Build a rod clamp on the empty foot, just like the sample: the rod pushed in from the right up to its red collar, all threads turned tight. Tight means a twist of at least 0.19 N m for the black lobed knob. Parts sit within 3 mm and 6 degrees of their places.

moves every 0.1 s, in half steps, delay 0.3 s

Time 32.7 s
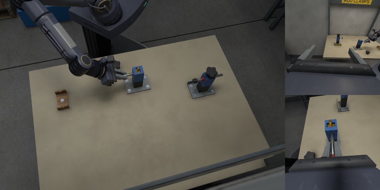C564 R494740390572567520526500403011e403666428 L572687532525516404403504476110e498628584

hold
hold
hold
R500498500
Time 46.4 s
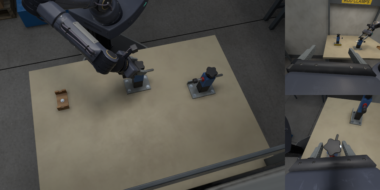C564 R509728395552576539560500420063e420660419 L572687532525516404403504476110e498628584

R494498500477476522500
R496498499475476521500
R496498499477476519500
R497496497477474519500
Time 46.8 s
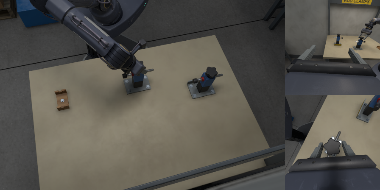C564 R508728395531589534574500433063e428655419 L572687532525516404403504476110e498628584

R497496497475474518500
R497496497471474516500
R497496497472476515500
R497496500472476512500
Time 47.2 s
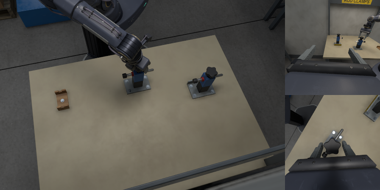C564 R507728394516596523584500445063e433652419 L572687532525516404403504476110e498628584

R499496501478482509500
R499496501487490505500
hold
hold
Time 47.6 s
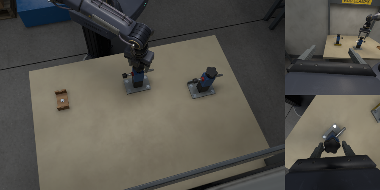C564 R507727393502600505592500461063e437648422 L572687532525516404403504476110e498628584

hold
R499500501500458500500
R499500501500416500500
R497500500500396500500
